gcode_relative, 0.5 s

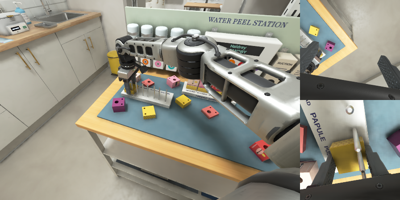R 604 -105 47, 0 0 -100, -76 65 0, 51. L 335 68 440, 0 0 -100, 0 100 0, 110. Base. Head -20 45. Camera 116 -28 444, 67 -24 -71, -34 -94 0

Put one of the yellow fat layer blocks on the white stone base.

T1 G91 G1 X-0.2 Y0.0 Z25.9 A0.0 B0.0 C0.0 S64.1
